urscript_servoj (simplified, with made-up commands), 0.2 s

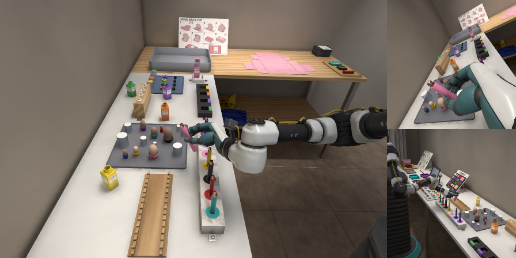R joints -6 50 116 157 77 -32, 471 -487 176, 89 -25 -37, -23 -97 10, 11, tips 15 34 124, 24 60 126, 6 61 125, -10 43 56, -22 42 51. Torso joints 375. Base. Camera 479 109 620, -3 -82 -57, -100 1 3
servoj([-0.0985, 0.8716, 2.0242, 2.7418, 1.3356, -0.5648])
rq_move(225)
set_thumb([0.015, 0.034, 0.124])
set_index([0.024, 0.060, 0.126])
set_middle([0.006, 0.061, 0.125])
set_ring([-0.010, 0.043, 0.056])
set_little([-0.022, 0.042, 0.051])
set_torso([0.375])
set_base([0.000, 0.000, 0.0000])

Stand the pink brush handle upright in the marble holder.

servoj([-0.2405, 1.0297, 2.0262, 2.7187, 1.2767, -0.2611])
rq_move(255)
set_thumb([0.016, 0.043, 0.122])
set_index([0.023, 0.055, 0.124])
set_middle([0.006, 0.057, 0.123])
set_little([-0.021, 0.041, 0.051])
set_base([0.000, 0.000, 0.0002])
